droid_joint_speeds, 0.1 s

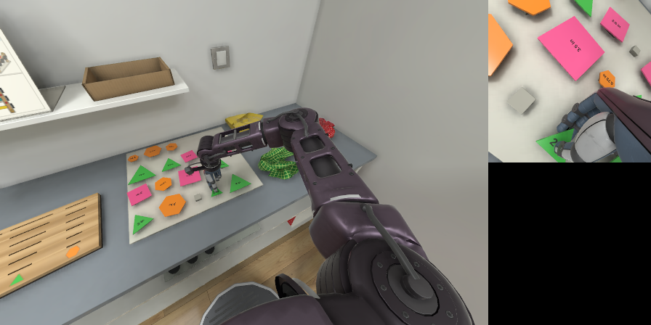R joints 88 33 -111 90 -99 64 -119, 495 -106 27, -49 0 -87, 87 -1 -49, 8, tips 12 26 104, 20 47 106, 5 47 106, -8 34 56, -18 33 50. Torso joints 640. Base. Head -28 47. Camera 123 -40 561, 60 -32 -73, -47 -88 0

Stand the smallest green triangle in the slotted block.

[0.07, 0.05, 0.03, 0.09, 0.03, 0.07, 0.02, 1.00, 0.001, 0.010, -0.002, 0.000, 0.000, 0.000, 0.000, 0.000, 0.000, 0.000, 0.000, -0.010, -0.006, -0.001, -0.012, 0.000, 0.000, 0.000, 0.00, 0.00, 0.00]
